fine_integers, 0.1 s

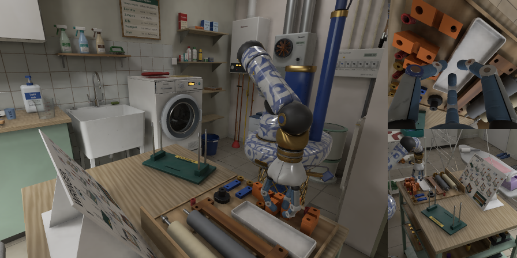R 499 244 69, 0 1 -100, 100 -6 0, 22, tips 0 -19 146, 16 9 146, -16 9 146. Base. Camera 999 416 444, -66 -68 -30, -72 69 1
49905,24435,6903,-22796,-21461,-81,2151,0,-1909,14635,1625,903,14613,-1624,901,14612,0,0,0

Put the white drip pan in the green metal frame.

49979,26209,6623,-22847,-21500,36,2190,0,-1859,14595,1648,921,14624,-1646,922,14624,-5,1,0
